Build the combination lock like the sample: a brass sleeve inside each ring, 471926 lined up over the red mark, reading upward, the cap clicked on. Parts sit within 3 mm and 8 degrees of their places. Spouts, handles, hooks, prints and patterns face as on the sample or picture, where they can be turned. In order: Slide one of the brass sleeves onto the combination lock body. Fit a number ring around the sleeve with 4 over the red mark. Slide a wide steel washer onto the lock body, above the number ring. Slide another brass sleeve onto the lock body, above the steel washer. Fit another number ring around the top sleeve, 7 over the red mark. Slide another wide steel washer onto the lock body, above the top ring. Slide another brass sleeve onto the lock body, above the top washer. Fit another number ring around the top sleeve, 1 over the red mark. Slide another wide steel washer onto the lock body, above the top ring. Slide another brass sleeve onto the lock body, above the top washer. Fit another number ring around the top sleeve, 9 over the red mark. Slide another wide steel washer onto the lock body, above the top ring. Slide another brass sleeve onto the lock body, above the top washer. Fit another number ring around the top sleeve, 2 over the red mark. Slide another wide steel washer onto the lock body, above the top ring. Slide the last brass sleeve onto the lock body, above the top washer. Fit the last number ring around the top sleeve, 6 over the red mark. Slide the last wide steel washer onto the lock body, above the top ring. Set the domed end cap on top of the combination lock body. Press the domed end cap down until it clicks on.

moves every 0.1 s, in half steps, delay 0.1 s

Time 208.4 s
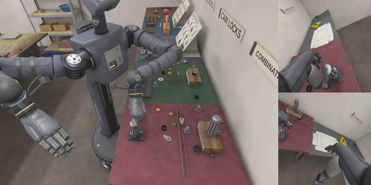C541 R427622327500600500585500447096t515488623i521606624m504606625r487607622l472604602e345585388 L488662375489599498478500598028t516483607i516424608m506455564r490459557l478459552e548616456

L516442516500498500500i500499500m500500506l500501503e518460515
L538450541500494500500m500500505l500500502
L558466564500492500500m500501504r500500502l501500502
L569478576501492497500r500500502
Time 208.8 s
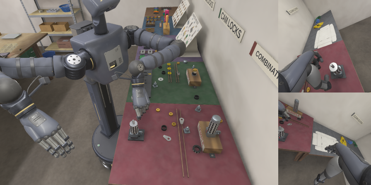C541 R427623327500600500585500447096t515488623i521606624m504606625r487607622l472604602e345585388 L494651381489599497475500597029t516484607i516422608m506456572r490459562l478461556e552609460

L568482579501490497500m500500501r500500502l501500502
L566484578502490499500m500500501r500500502l500500502e542488584
L566484578502490499500r500500502e537484592
L565482581503490496500
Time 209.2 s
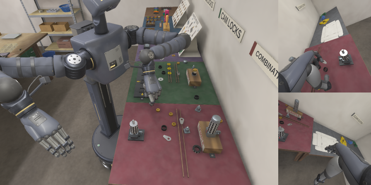C541 R428622327500600500585500447096t515488623i521606624m504606625r487607622l472604602e345585388 L509647398490599496468500595029t516484607i516422608m506457574r490459565l478461559e562607478

L563482582503490496500
L563484582502490499500l501500501
L561484581502490499500
L559482582502490499500e503490608
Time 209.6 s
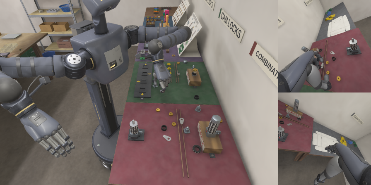C541 R428622327500600500585500447096t515488623i521606624m504606625r487607622l472604602e345585388 L523643416492600496461501592029t516484607i516422608m506457574r490459566l479461560e568605501

L558482585502492499500e493486616
L556482585504492498500
L556482585503490496500
L556482585501490497500
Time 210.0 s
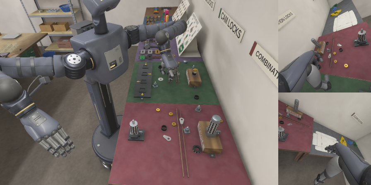C541 R427622327500600500585500447096t515488623i521606624m504606625r487607622l472604602e345585388 L536639435494600497454500589029t516484607i516422608m506457574r490459566l479461560e567603526

L554482586502490499500
L553482587502490499500
L551482588502490499500
L549484589504490498500
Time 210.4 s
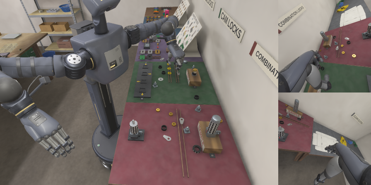C541 R428622327500600500585500447096t515488623i521606624m504606625r487607622l472604602e345585388 L548635455496600497447501585029t516484607i516422608m506457574r490459566l479461560e558604552

L548482588504490498500
L546482589502490499500
L546482591502490499500
L544484592502490499500
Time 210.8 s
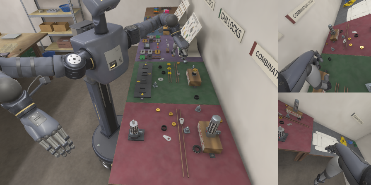C541 R428622327500600500585500447096t515488623i521606624m504606625r487607622l472604602e345585388 L559631475497600498441500581029t516484607i516422608m506457574r490459566l479461560e542605572

L544482592502490499500e429508550
L542482593504490498500e435512540
L540482594504490498500e437512535
L539482592501490497500e443514525
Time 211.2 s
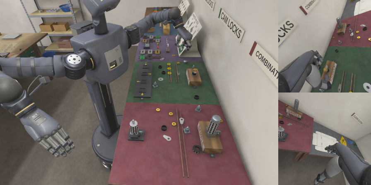C541 R427622327500600500585500447096t515488623i521606624m504606625r487607622l472604602e345585388 L569628496498600499435500576029t516484607i516422608m506457574r490459566l479461560e525606583

L538484593502490499500
L534486586502490499500
L529486578502492499500
L522488561502492499500
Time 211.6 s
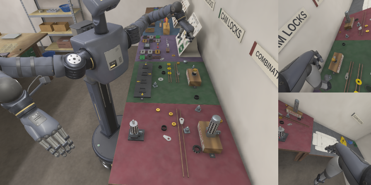C541 R427622327500600500585500447096t515488623i521606624m504606625r487607622l472604602e345585388 L576624516499600499429500571029t516484607i516422608m506457574r490459566l479461560e514609588

L515492544502494499500
L510496526
L505498513
hold
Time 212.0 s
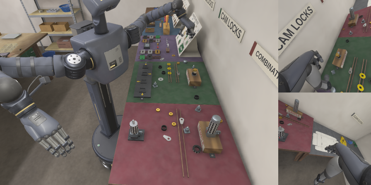C541 R427622327500600500585500447096t515488623i521606624m504606625r487607622l472604602e345585388 L580623525500600500427500569029t516484607i516422608m506457574r490459566l479461560e510609589

hold
hold
B500500504
B500500516
B500500534
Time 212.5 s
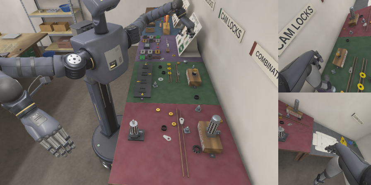C541 R429622327500600500585500448096t515488623i521606624m504606625r487607622l472604602e345585388 L579622526500600500427500568029t516484607i516422608m506457574r490459566l479461560e509609590

R503500501 L500500504 B500500549
B500500559
R503498501 B500500564
B500500563
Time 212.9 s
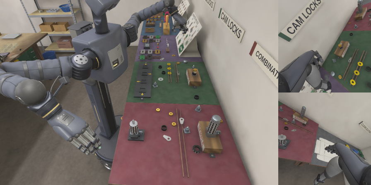C541 R453622327500600500592500462096t515488623i521606624m504606625r487607622l472604602e358585376 L570622548500600500417500556029t516484607i516422608m506457574r490459566l479461560e493609598

R500500500 B500500557
B500500546
B500500531
L500498498 B500500514
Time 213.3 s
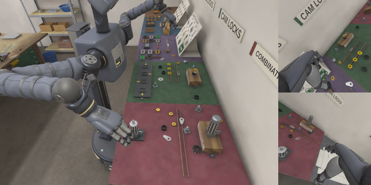C541 R477622332500600500597500477096t515488623i521606624m504606625r487607622l472604602e378585363 L556622569500600500409500541029t516484607i516422608m506457574r490459566l479461560e470609606

R496500499 L501498496
hold
hold
hold
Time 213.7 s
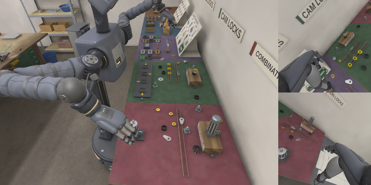C541 R478622332500600500598500478096t515488623i521606624m504606625r487607622l472604602e380585362 L555622570500600500408500540029t516484607i516422608m506457574r490459566l479461560e468609607

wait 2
Ri501500500r500495501
Rm501500500r500472499l501485506
Ri502500500m502500500r501440477l505454502
Rr502443452l507438477
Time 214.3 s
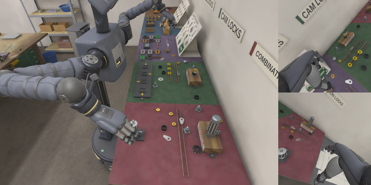C541 R478622332500600500598500478096t515488623i522605624m504606625r487596623l472601604e380585362 L555622569500600500409500540029t516484607i516422608m506457574r490459566l479461560e468609607

Rr505469448l506455454
Rr502494470l504484459
Rr500500490l501499481
Rr500500498l501500497
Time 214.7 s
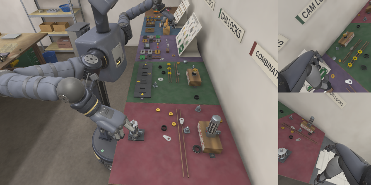C541 R478622332500600500598500478096t515488623i523606624m506606625r490540569l478538566e380585362 L555622570500600500409500540029t516484607i516422608m506457574r490459566l479461560e468609607

R506500499t500506501i500490501m500493500r500500498l501500497
R524504498500502500500t500512501i500485501m500488500
R546506498500506500500t500512501i501487500m500488500
R568508497502510500500t500513500i501489500m500488500l500500499
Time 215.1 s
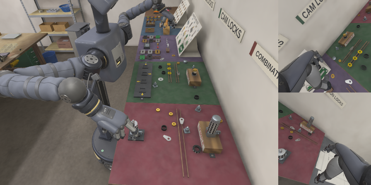C541 R480622332500600500597500478088t515494624i523595626m506599625r490540566l479539560e382585360 L555622570500600500409500540029t516484607i516422608m506457574r490459566l479461560e468609607

R585510498502514500500t500512500i500488500m500488500
R598514502500514500500t500513500i500488500m500488500
R602514506500514500500t500512500i500488500m501488500
R601512508500514500500t500511500i500490500m501488500
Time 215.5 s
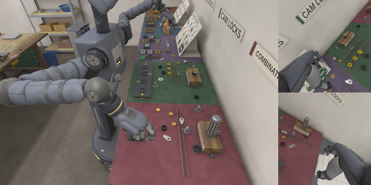C541 R498625332500600501595500469057t515510624i524580625m506584625r490540566l479539560e396587348 L555622570500600500408500540029t516484607i516422608m506457574r490459566l479461560e468609607

R597514509502516498500t500510500i500495500m500490500
R598516514502516498500t500502500i500497500m500495500e642630461
R601514520500516498500t500503500m500497500
R606508527498516498500t500503499i500497499m500497499
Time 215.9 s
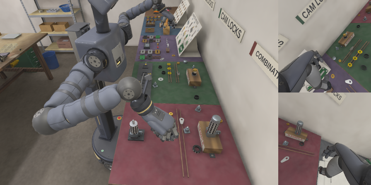C541 R520628334500600503591501458035t515521624i524571625m506571625r490540566l479539560e424612336 L555622569500600500408500540029t516484607i516422608m506457574r490459566l479461560e468609607

R603512534500516500500t501516496i499491498m499492497r500500498l500501498
R602512538500516500500t500505499i500497499m500497499r499500500l500501500
R598514541500516498500t501512498i499495500m500495499r500500498l500500498
R596514543500516498500t499493502i500505501m500505502r500500501l500500501
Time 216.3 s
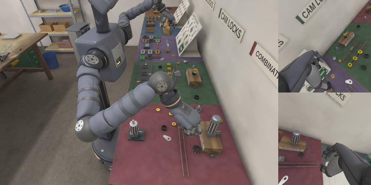C541 R543631341501600503584501446019t516531622i523564624m506565623r490540565l479540558e454624338 L555622570500600500408500540029t516484607i516422608m506457574r490459566l479461560e468609607

R593514548500516498500
R592514552500516498500i501505501
R588514557500516498500
R585514561500516498500
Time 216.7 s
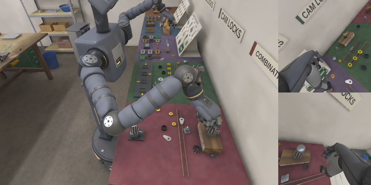C541 R564634351502600503577500436029t515525624i523569625m506570625r490540566l478539559e476626347 L555622570500600500408500540029t516484607i516422608m506457574r490459566l479461560e468609607

R583514563502516498500
R580516566502516498500
R576522569500516498500e567488564
R567542564500514498500
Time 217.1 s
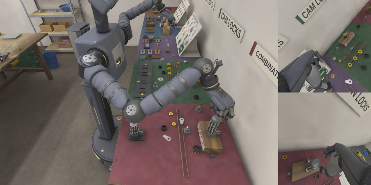C541 R583637365504600504568501427030t514524624i524570626m506570625r490540566l478540559e495625361 L555622570500600500408500540029t516484607i516422608m506457574r490459566l479461560e468609607

R558560557500512498500
R549574555500510498500
R543582550500510498500
R538588546502510500500
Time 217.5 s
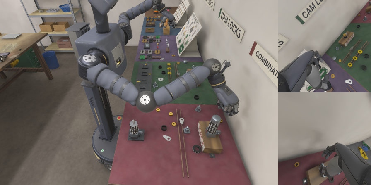C541 R597649379505600503561500421031t515524624i524570626m506570625r490540566l478540559e505627374 L555622570500600500408500540029t516484607i516422608m506457574r490459566l479461560e468609607

R535586543502508500500
R529582540500506498500
R524572535500506498500
R518558523500506498500
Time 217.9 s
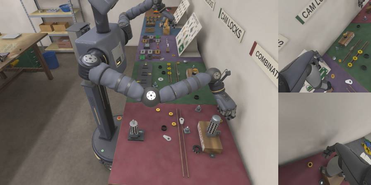C541 R605669389505600504556500417031t515524624i524570626m506570625r490540566l478540559e510632387 L555622570500600500408500540029t516484607i516422608m506457574r490459566l479461560e468609607

R510542513
R505526505
R501514504
hold
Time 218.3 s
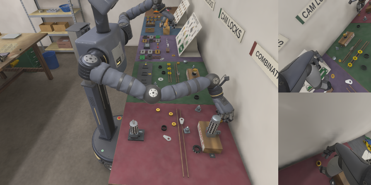C541 R608679392506600504553500415031t515524624i524570626m506570625r490540566l478540559e512634394 L555622570500600500409500540029t516484607i516422608m506457574r490459566l479461560e468609607

hold
hold
R500502498
R502514498
R502524500
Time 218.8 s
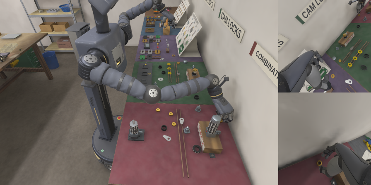C541 R607679392506600504553500415031t515524624i524570626m506570625r490540566l478540559e512635394 L555622570500600500408500540029t516484607i516422608m506457574r490459566l479461560e468609607

R500526502
R500524500
R500520500
R500514500
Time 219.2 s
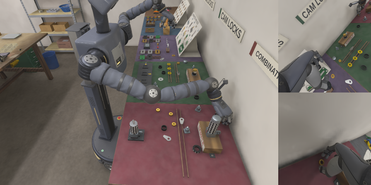C541 R608685392506600503553500415031t515524624i524570626m506570625r490540566l478540559e511636395 L555622570500600500408500540029t516484607i516422608m506457574r490459566l479461560e468609607

hold
R498502500
hold
hold
